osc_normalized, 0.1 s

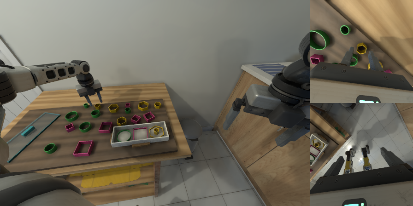R 378 -129 1039, 0 0 -100, 0 -100 0, 110. L 440 546 863, 0 0 -100, 85 -53 0, 44. Base. Camera 117 34 1291, 69 30 -66, 40 -92 0

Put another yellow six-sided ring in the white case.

[0.000, 0.000, 0.000, 0.000, 0.000, 0.000, -1.00, -0.001, 0.001, -0.033, 0.000, 0.000, 0.000, 0.19, 0.000, 0.000, 0.000]
